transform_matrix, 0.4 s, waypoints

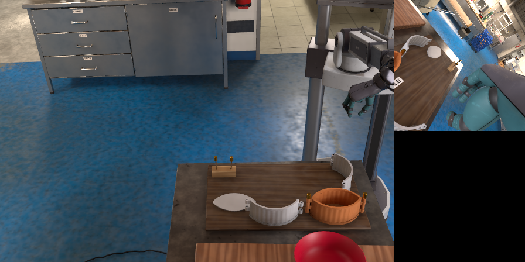R 611 39 1168, -15 -13 -98, 35 -93 7, 24, tips 15 28 122, 24 67 123, 6 67 123, -9 31 79, -18 33 71. Base. Camera 2151 25 2121, -76 -31 -57, -33 94 -6
matrix: 0.925 0.349 -0.153 0.611 0.331 -0.935 -0.128 0.039 -0.187 0.068 -0.980 1.168; gripper: 0.024; thumb: 0.015 0.028 0.122; index: 0.024 0.067 0.123; middle: 0.006 0.067 0.123; ring: -0.009 0.031 0.079; little: -0.018 0.033 0.071
base: 0.000 0.000 0.000

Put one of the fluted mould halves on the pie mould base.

matrix: 0.804 0.386 -0.452 0.613 0.332 -0.922 -0.197 0.056 -0.493 0.008 -0.870 1.021; index: 0.024 0.067 0.122; ring: -0.009 0.031 0.078
